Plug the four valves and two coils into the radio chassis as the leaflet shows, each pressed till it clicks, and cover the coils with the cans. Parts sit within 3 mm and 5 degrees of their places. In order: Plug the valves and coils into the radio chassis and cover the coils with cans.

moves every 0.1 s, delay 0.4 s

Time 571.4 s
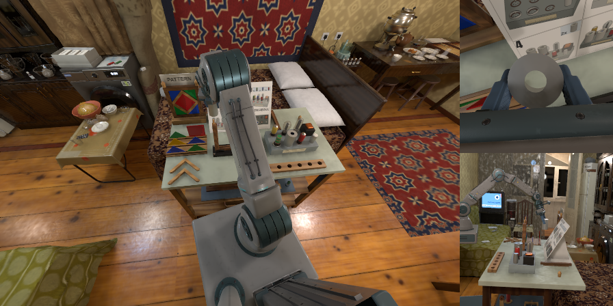C554 R478639435505593537599500487054e497544338

R563496478500515499500
R562499476500514500500
R561501475500513500500
R560502473500513500500
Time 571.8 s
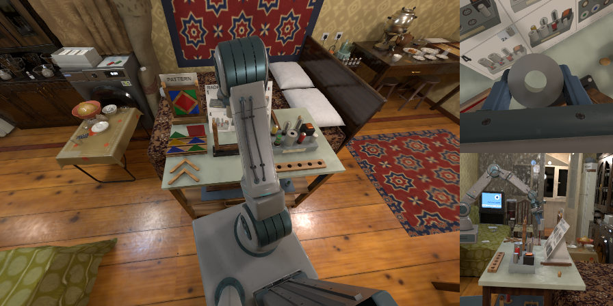C553 R507635427513593535593501463054e507535330

R559504471500512500500
R559505470499512500500
R558506470499512500500
R554507472500511500500
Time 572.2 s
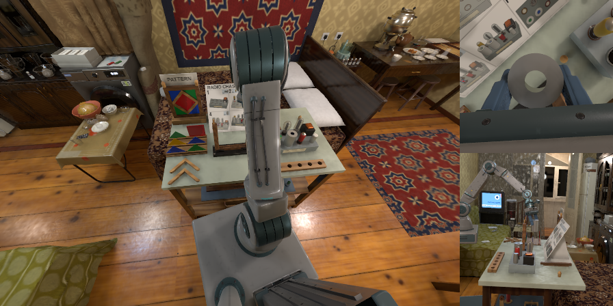C553 R533635417520593532584501445054e514531325

R547510475500509499500
R534520482500507499500
R519532490500504500500
R508540496500502500500
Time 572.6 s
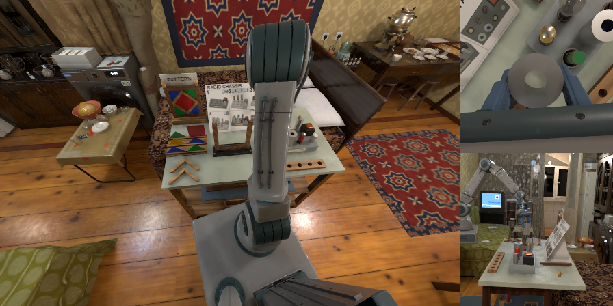C553 R554637406525593528574500433054e519529323

R503541498
R500535500
R499527500
R500515500
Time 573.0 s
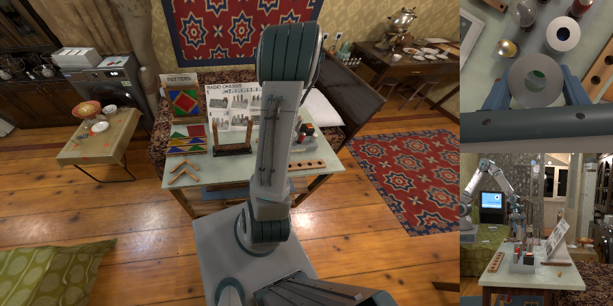C553 R568645399528593526567501426054e524531325

hold
hold
hold
hold
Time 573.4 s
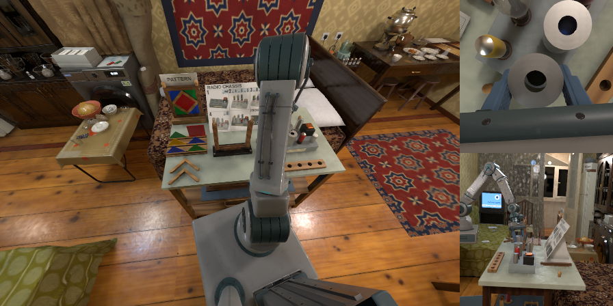C554 R569661398528593525567500426054e525538336

R500502500
R500505500
R500507500
R500508500
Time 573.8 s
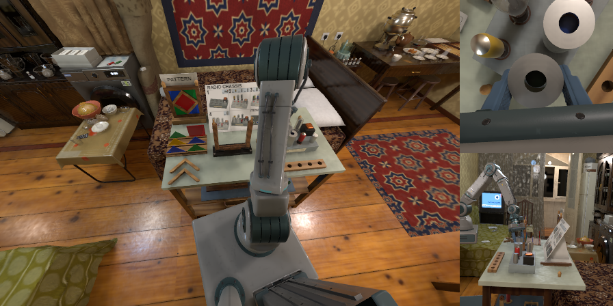C553 R569661398528593525567500426054e525538336

R500508500
R500508500
R500507500
R500507500
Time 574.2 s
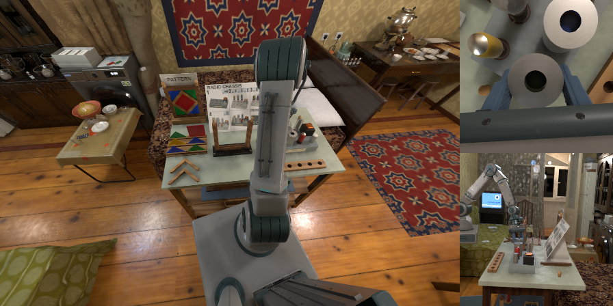C553 R569663398528593525567500426054e525539337

hold
hold
R500500500500500500500
hold
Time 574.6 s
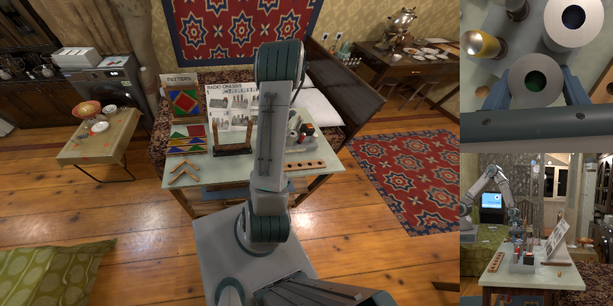C553 R569666398528593525567500426054e525541339

hold
hold
R500500500500500500510
hold
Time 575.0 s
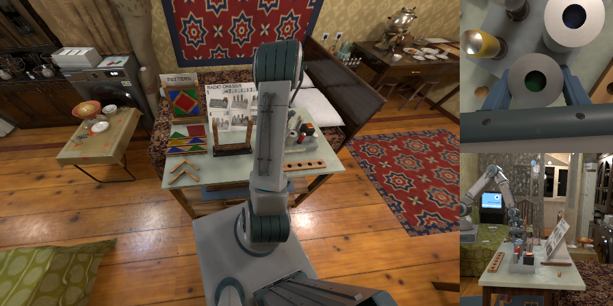C553 R569666398528593525567500426054e525541339

hold
hold
hold
R499496499
R498490498
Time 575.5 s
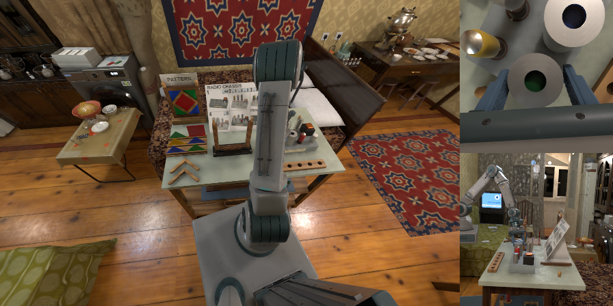C553 R569666398528593525567500426064e525541339

R496478496
R494467494
R491459487
R488458478
R488465471
R489476467500500500540
